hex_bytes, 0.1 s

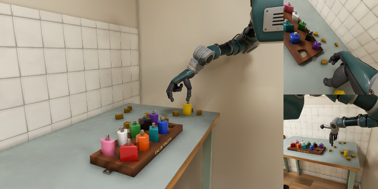R 172 198 939, 1 100 1, -99 0 15, 55, tips 15 12 124, 24 81 126, 6 81 125, -10 40 66, -22 39 60. Base. Camera 316, 0 18 98, 100 3 0

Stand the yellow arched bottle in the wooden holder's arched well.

6D37C88027EC7FF92F6DD800800800800800800800800800800800800800800800800800800
